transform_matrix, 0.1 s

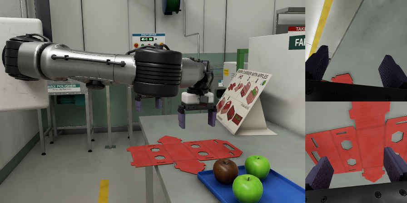R 536 -307 976, 0 0 -100, -97 23 0, 94. L 549 117 952, 0 0 -100, 100 5 0, 94. Base. Camera 36 -1023 1209, 42 89 -18, 90 -43 -2
right matrix: -0.232 -0.973 -0.002 0.536 -0.973 0.232 0.004 -0.307 -0.004 0.003 -1.000 0.976; gripper: 0.094
left matrix: -0.053 0.999 0.003 0.549 0.999 0.053 -0.003 0.117 -0.003 0.003 -1.000 0.952; gripper: 0.094
base: 0.000 0.000 0.000

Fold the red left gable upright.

right matrix: -0.198 -0.980 -0.002 0.546 -0.980 0.198 0.004 -0.287 -0.004 0.003 -1.000 0.976
left matrix: -0.053 0.999 0.003 0.548 0.999 0.053 -0.004 0.117 -0.004 0.003 -1.000 0.952
base: 0.000 0.000 -0.030
